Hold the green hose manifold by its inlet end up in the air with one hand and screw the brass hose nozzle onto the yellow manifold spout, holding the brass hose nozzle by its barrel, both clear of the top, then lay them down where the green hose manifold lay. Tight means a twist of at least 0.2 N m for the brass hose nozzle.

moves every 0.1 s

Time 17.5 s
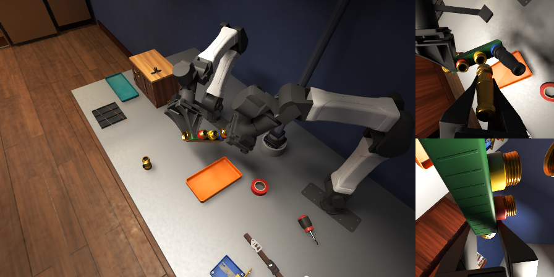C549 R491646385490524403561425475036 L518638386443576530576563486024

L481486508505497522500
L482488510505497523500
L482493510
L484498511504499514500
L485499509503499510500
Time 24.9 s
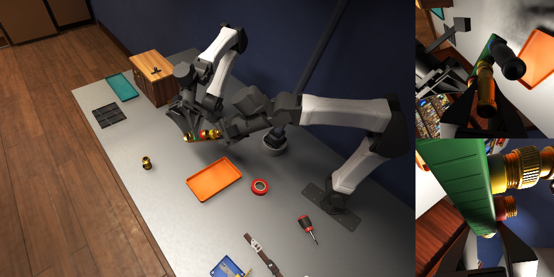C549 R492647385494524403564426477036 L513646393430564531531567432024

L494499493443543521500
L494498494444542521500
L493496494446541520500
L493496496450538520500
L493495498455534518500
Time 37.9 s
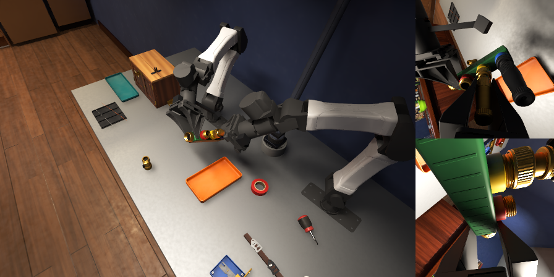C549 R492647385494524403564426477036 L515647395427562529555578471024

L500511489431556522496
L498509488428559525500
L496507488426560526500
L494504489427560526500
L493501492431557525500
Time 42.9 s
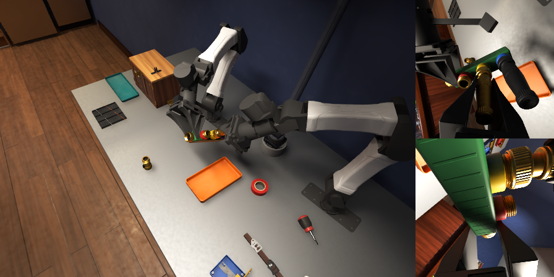C549 R493647385494524403563426478036 L515646395428563529562577488024

L504513497454538514500
L502513493440549519500
L501511491431556522495
L499510489427560524500
L497507489426561525500
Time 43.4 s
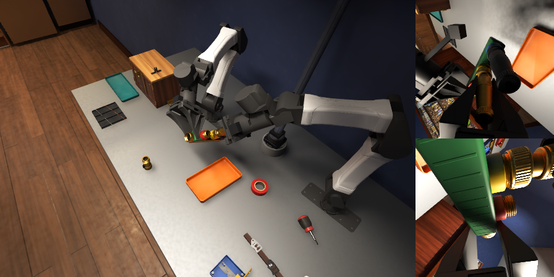C549 R492647385494524403563426477036 L515648394428563529525563426024

L495505490427560526500
L494502492431557525500
L494502495439551522500
L496504499454538516500
L497508502470525509500
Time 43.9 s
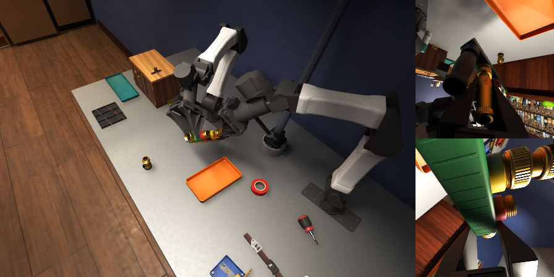C549 R492647385494524403563426477036 L515648394428563528461497408024

L498508503
hold
hold
L498496510515491496513
L499485515535477492500
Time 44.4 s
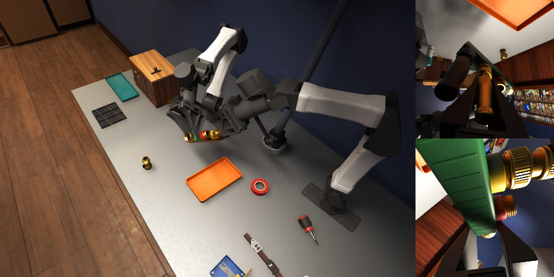C549 R492647385494524403563426477036 L515648394428563528453484413031

L500483517554462484500
L500483515565452479500
L498481512573446475500
L498480510576443474500
L499481507578442473500
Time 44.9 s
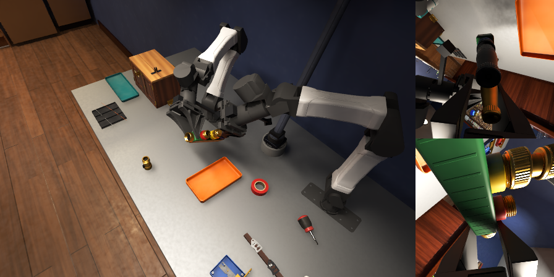C549 R492647385494524403564426477036 L514646395426561528503545411037

L500482506577443473500
L500485504573447475500
L500487501565452479500
L502491500546465485500
L503495500525481493484
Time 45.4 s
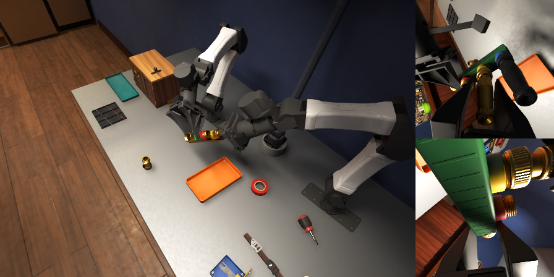C549 R493647385494524403564426478036 L515647395428563529559578479037

L503502500498502501500
L504511499473521507500
L504514497454537514500
L503514493440549519496
L501512491431556522500
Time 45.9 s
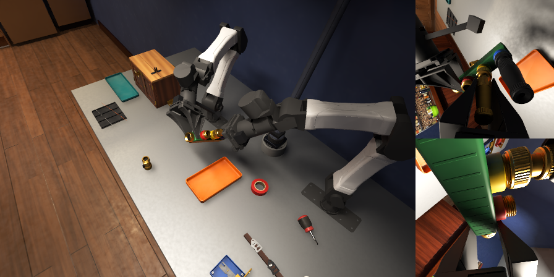C549 R493647385494524403564426478036 L515647395427562529548576456024

L499510489427560524500
L497508489426561525500
L495505489426560526500
L494503492431557525500
L494502495438551522500
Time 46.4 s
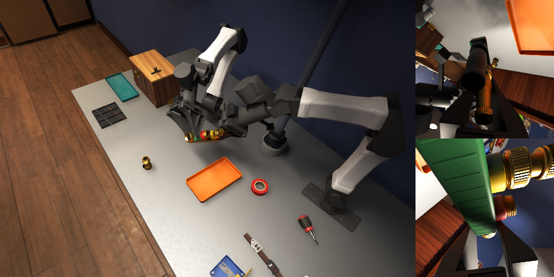C549 R493647385494524403563426478036 L515648394428563529482523404024

L495504500455537515500
L498507505475521507512
L500503510502500497500
L501497513526481489500
L500487513547465483500
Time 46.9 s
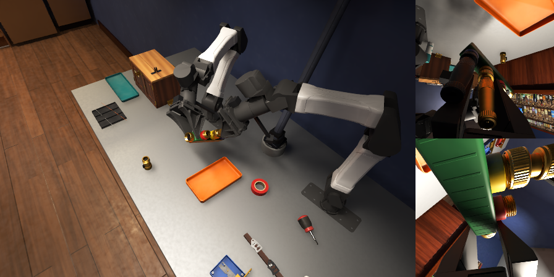C549 R493647385494524403564426478036 L515650395428564528459494409036

L499479512561454480500
L498477511570448477500
L496475509575444476500
L496476506577442475500
L497478504577442475500
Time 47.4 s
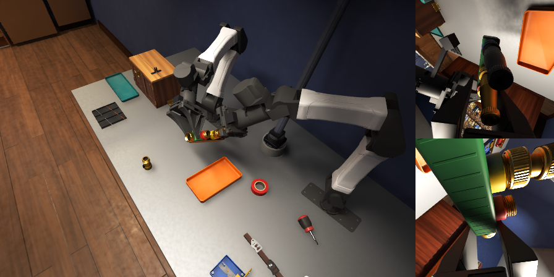C549 R493647385494524403564426478036 L514647395427562529518558420036

L498482502572445476500
L499486501564451479500
L502490501546465485500
L503495500525481493485
L504503500498502501500
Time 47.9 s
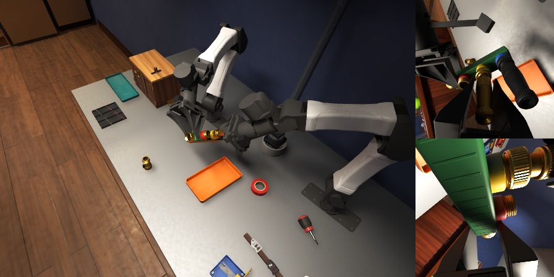C549 R493647385494524403564426478036 L515647395428563529562578486024

L504510499474521507500
L504513497455537514500
L503513493440549519496
L501512491431556522500
L499509489427560524500
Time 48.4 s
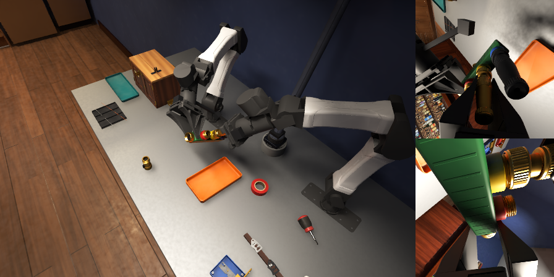C549 R493647385494524403564426477036 L515648395427563529538571441024

L497507489426561525500
L495504490427560526500
L494502492432557525500
L494501496439551522500
L495503499454539516500
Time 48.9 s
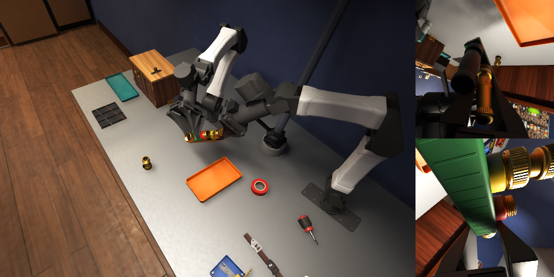C549 R493647385494524403564426477036 L515649394428563528471509405024

L497506502470525510500
L497507503
L498507504
hold
hold
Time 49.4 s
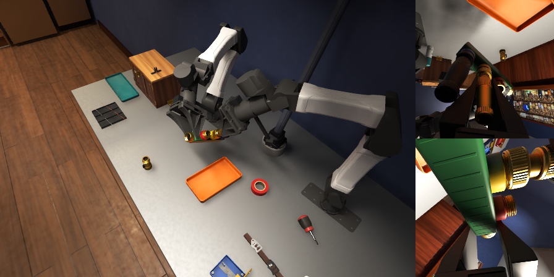C549 R493647385494524403564426477036 L515649393427563528453484413024

L496500511514492496513
L495493516531481491500
L497489516546469486500
L499485513555461483500
L498482510559456481500
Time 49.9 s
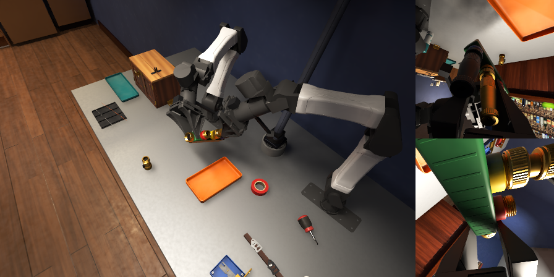C549 R493647385494524403564426477036 L515648395428563529471510405037

L498481508559456481500
L499483505556458482500
L500486502551462484500
L501489500538472489500
L500491499524482494463
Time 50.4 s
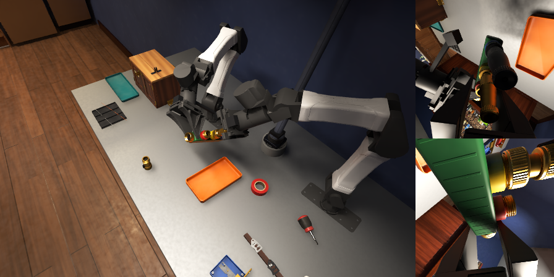C549 R493647385494524403564426477036 L514647395427562529521561423037

L502495499507495501500
L503497502493506506500
L503502500477519510500
L501507498464530512500
L501507498460532513500
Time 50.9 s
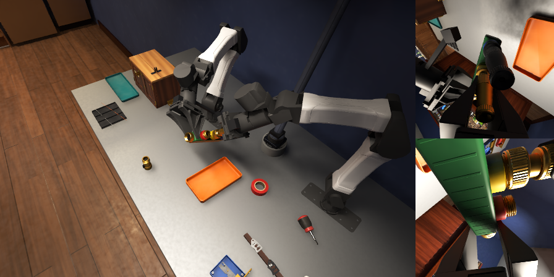C549 R492647385494524403564426477036 L515648394427562528518558420024

L500506499463530511500
L500505499467527509500
L500504499470524508500
L500504500472523507500
L500504501474521507500
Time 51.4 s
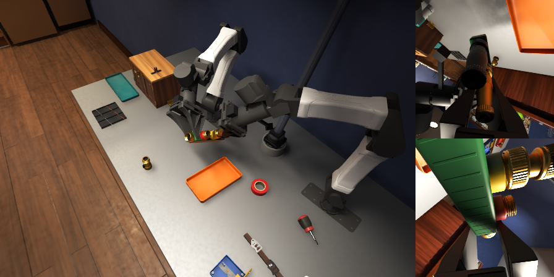C549 R493647385494524403563426477036 L514648394427562528486527405024

L500504502479517505500
L500504503
L501504503488509502500
hold
hold
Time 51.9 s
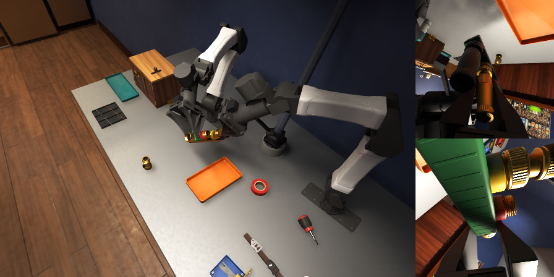C549 R493647385494524403563426478036 L514648394427562528475514404024

L501504504494505500514
hold
hold
hold
L502501500497501498500
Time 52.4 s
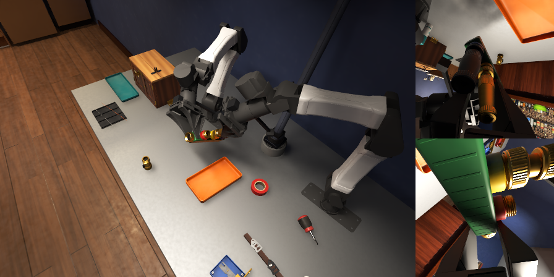C549 R493647385494524403563426478036 L515648395427562529472511405038

L513489493499500496500
L527473485500499493500
R500479498493501500500 L535454473500499493500
R498482498495503497500 L540438462499500494500
R490490500500510489500 L537432448498499498500
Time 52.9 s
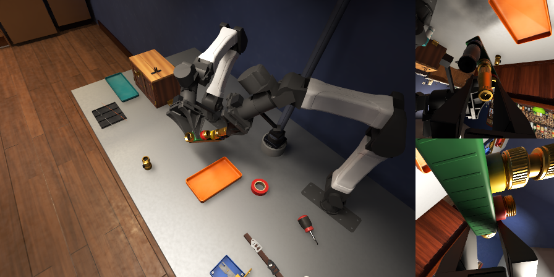C549 R493647385494524403563426477036 L519640390430566527473511404038

R481498504507518480500 L532439437496499500500
R472508509514527471500 L526469433495499500500
R466514515518534466500 L521501435494499499500
R464514520519538465500 L520524446495498496500
R466516525519540466500 L520535460496499494500
